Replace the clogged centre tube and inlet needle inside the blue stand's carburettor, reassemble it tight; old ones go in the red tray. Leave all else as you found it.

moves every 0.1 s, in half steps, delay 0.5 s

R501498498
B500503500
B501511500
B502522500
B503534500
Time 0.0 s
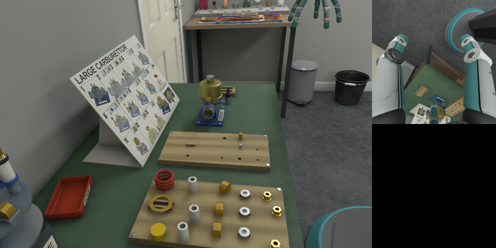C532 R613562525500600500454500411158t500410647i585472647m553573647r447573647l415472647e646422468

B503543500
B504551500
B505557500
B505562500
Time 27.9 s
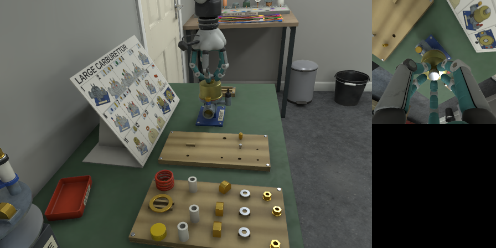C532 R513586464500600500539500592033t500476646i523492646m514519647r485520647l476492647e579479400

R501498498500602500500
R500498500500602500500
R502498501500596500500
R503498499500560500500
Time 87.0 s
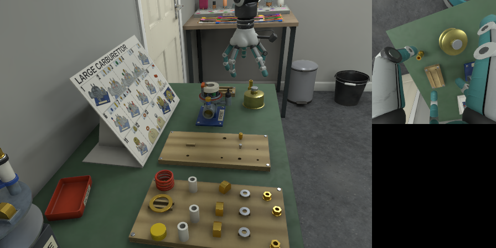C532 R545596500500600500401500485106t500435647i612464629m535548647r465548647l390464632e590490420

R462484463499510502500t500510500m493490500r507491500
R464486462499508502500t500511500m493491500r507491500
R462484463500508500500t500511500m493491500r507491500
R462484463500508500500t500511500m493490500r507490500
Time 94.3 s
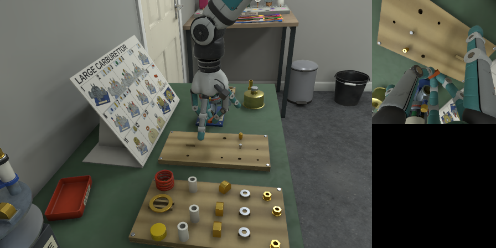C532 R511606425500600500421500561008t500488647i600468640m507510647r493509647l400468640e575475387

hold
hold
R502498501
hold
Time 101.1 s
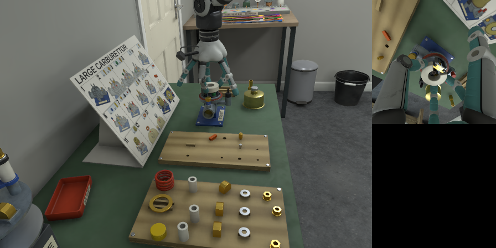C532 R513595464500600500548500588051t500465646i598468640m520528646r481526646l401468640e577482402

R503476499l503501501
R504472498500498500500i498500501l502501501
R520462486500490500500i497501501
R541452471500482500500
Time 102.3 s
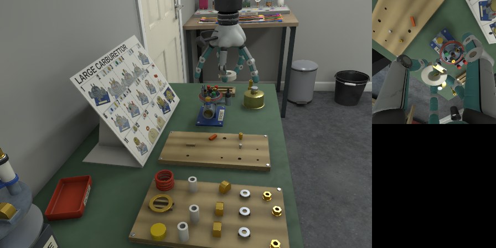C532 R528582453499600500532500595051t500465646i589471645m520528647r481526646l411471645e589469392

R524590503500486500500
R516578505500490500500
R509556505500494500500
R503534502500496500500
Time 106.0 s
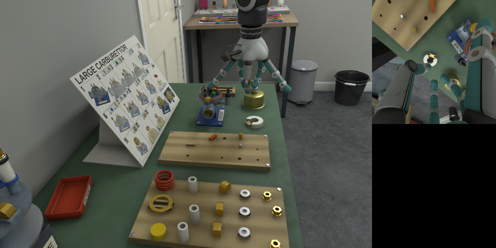C532 R539588447500600501532499595027t500479647i609465633m513518647r487518647l389464631e595464388

R461558530502530501500t500501499m499498499r501498499
R485558514501518503500t500504498i503499498m497496498r502496498l500500499
R498544503501510503500t500501500i504499496m499499500r500499500l498499498
R503530499t500502499i502499498m498498499r502498499l499500499
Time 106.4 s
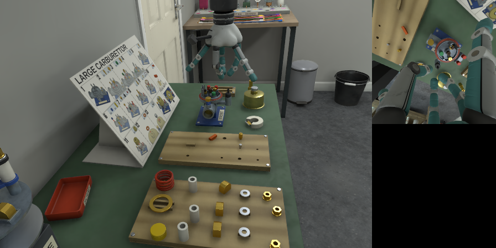C532 R521583458501600500559500581018t500483647i609465633m510514647r490514647l389464631e587471394

R504514498t500505497i496501503m497496497r503496497l501500501
R503506499t500498501i501499499m501502501r499501501l497499497
R503502499t500497502r498503502
Rt500499501m501502501r499502501l497499497
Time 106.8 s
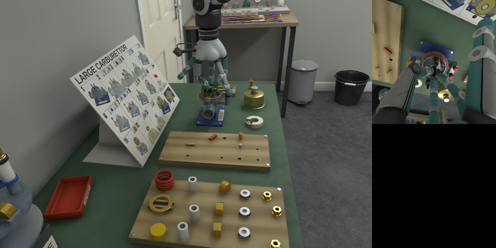C532 R513595464500600500574500567011t500487645i610464632m508511646r492511645l390464632e578482402

Rt500505497i498501502m498498498r502498498l500500499
Rt500515491i496502504m492491493r507491493l502501502
Rt500522484i494502505m488484487r512484487l504501504
Ri494502505m488484487l505502504
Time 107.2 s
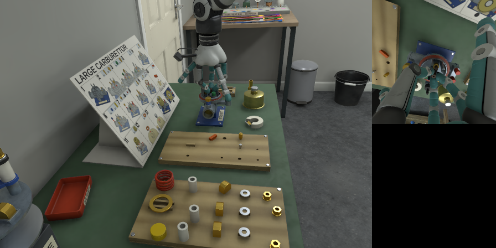C532 R513598464500600500574500567009t500486645i610464631m507509645r492509645l390464632e577483403

Ri494502505l506502505
Ri494502505l506502504
Ri494502504l505502504
Ri497501502
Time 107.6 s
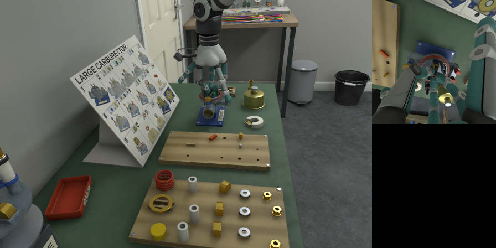C532 R513598464500600500574500567006t500489644i609464632m507508644r493509644l392465634e577484403

Ri498501501l504501502
Ri496501502l501500500
hold
R501496498i495502503l503501502
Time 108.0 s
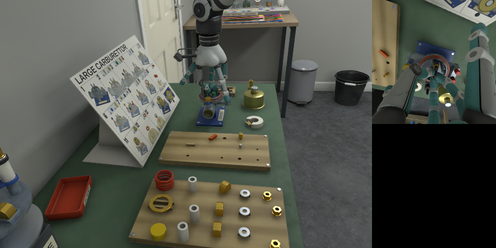C532 R513598464500600500574500567005t500489644i602467638m506508644r494508644l399467639e577484403

R501494498i495502503l505502503
R503492499
R503488499
R503484499l502500501
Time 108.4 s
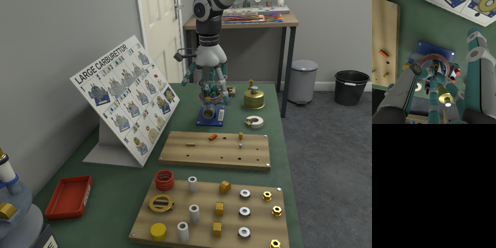C532 R513598464500600500574500567005t500489644i597468641m506508644r494508644l402468641e577483403

R501480498
R501478498
R500474500
R502468501
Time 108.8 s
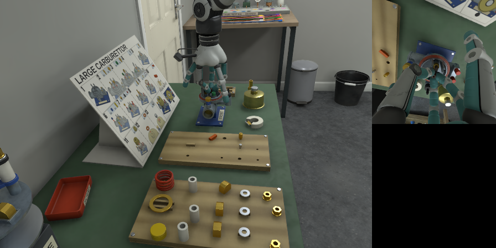C532 R513598464500600500574500567005t500489644i592470644m507508644r494508644l406470643e577483403

R503476499
hold
R501504498
hold
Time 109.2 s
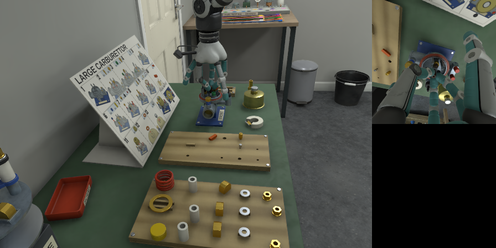C532 R513595464500600500574500567005t500489644i592470644m507508644r494508644l408470644e577482402

R503498499t500517489i499500500m489487489r511487489l501501500
R504488498t500512492m491490492r508490492
R506478494t500509494i499500500m493492494r506492494l502501501
R519472476500502500500t500507496i498501501m494494496r505494496l503501501
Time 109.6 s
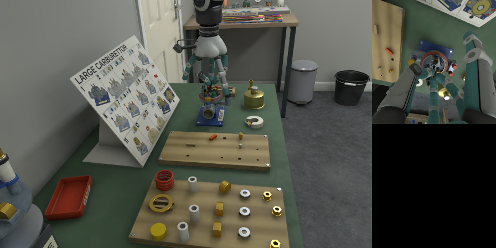C532 R513591464500600500574500567005t500489644i592470644m506508644r494508644l408470644e578481401

R532470454501504503500t500506497m495495497r504495497
R532468431500506504500t500505497m496496497r504496497l501500500
R524462414500508504500t500503498m497498498r503498498
R505460405500510504500
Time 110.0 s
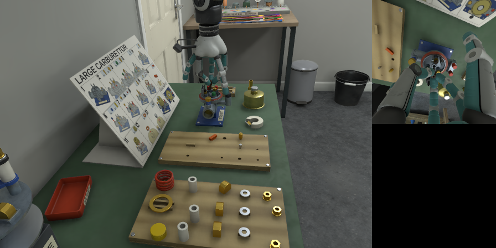C532 R513590463500600500574500567005t500489644i591471645m506508644r494508644l409471644e578481401

R488460404500510504500t500504498m497497498
R469464407500510504500r503497498
R456468410497510505500
R448472415497510505500
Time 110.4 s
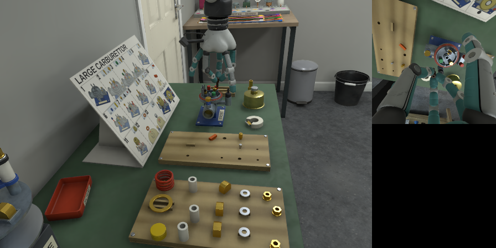C532 R518584452498600500577502564007t500488645i589471645m507508645r493508644l411471645e585472394

R442474418499510506500
R435478421499510506500t500503499
R431482424499508506500
R429486427499508506500
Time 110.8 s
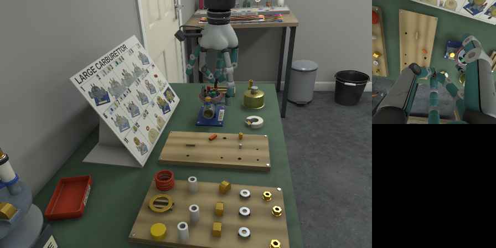C532 R514576431494600501581504558007t500487645i589471646m507509645r493509644l411471645e591464381

R427490431499510506500t500504498
R423494433499510506500
R420496436499508506500
R418500439499508506500
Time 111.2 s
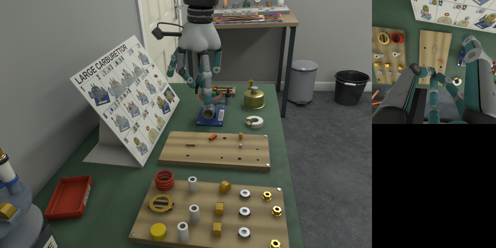C532 R500571413490599501585508552007t500487645i589471646m507508645r493509644l411471645e589463374

R418504442498510508500
R417508443498510508500
R416512445499508506500
R416520450499508506500
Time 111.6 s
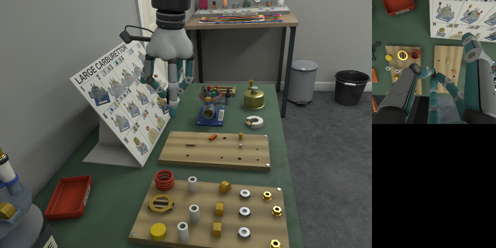C532 R482569397486599502588511545007t500487645i589471646m507508645r493509644l411471645e582465370

R415526451498510508500
R416534457498510508500
R418542462498508508500
R422552467498508508500r502497499
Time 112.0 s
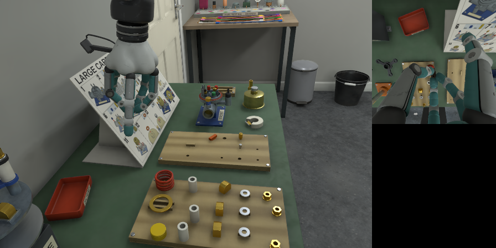C532 R463571384482598502591516539007t500487645i589471646m507508645r493509644l411471645e570473367

R425560474498510508500
R432572480498510508500m497496498
R441580490498510508500r503497498
R452586502498508508500
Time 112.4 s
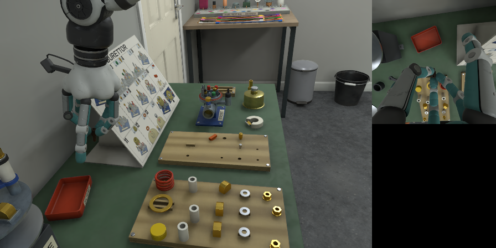C532 R444578373479598502593520532007t500487645i589471646m507508645r493509644l411471645e557486364

R464588509499508506500t500505498
R478576510499506506500
R491558507
R500536504499502502500
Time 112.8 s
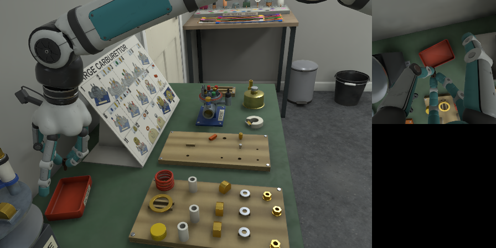C532 R427593367475597502594524525007t500487645i589471646m507508645r493508645l411471645e544506361

R502524504
R503510502
R504500500501500503500
hold
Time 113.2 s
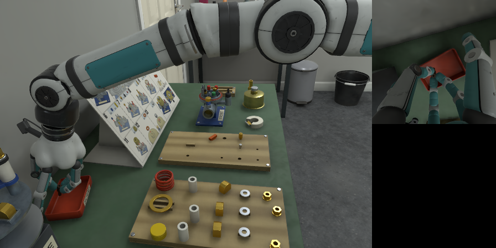C532 R419611368471596502594528520007t500487646i589471646m507508645r493508645l411471645e538527362

hold
hold
hold
R505498503
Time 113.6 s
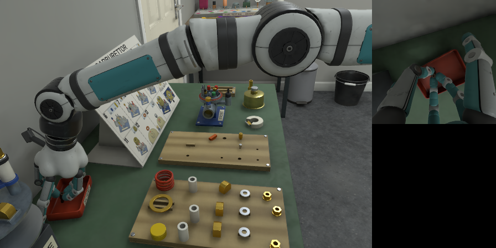C532 R419616369471596502594528519007t500487646i589471646m507508645r493508645l411471645e537533362

hold
R506496501
hold
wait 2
Rt500502499m498498499r502498499
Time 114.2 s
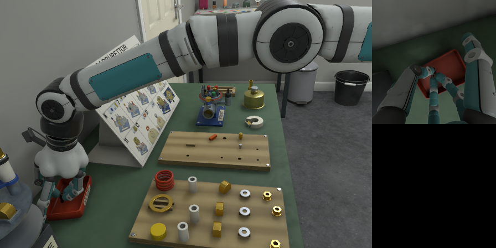C532 R419616369470596502594529519007t500487646i589471646m507508645r493508645l411471645e537531362

Rt500501500m500499500r500499500
Rt500499500m500501500r500501500
Rm500501500r500501500
Rt500499499m501501499r499501499
